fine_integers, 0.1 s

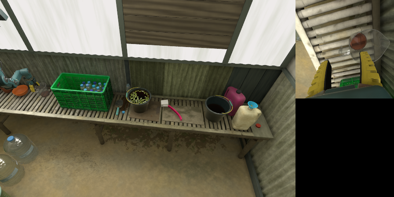R 315 104 179, 0 0 -100, 100 6 0, 78. Base. Camera -933 -1339 1520, 68 10 -72, 14 -99 0
31523,10379,17869,21565,22823,-20,7768,0,0,0

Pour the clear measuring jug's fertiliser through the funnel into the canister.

31554,10411,17871,21563,22824,-11,7731,2,-12,0
